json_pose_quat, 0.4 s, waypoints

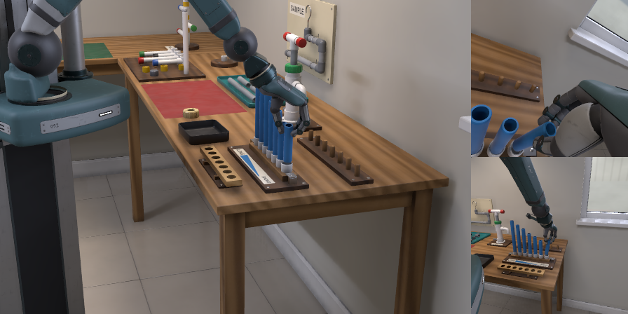R 436 420 940, -13 14 -98, 86 51 -4, 14, tips 15 32 124, 24 60 125, 6 60 125. Base. Camera 1358 -743 1408, -64 68 -34, 73 69 0
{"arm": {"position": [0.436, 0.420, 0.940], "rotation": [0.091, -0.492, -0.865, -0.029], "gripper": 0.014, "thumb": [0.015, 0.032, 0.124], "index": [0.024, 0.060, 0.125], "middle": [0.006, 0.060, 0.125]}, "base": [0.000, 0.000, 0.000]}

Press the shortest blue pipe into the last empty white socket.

{"arm": {"position": [0.433, 0.423, 0.931], "rotation": [0.062, -0.450, -0.891, -0.015], "gripper": 0.000, "thumb": [0.016, 0.044, 0.120], "index": [0.023, 0.055, 0.123], "middle": [0.006, 0.054, 0.122]}, "base": [0.000, 0.000, -0.001]}
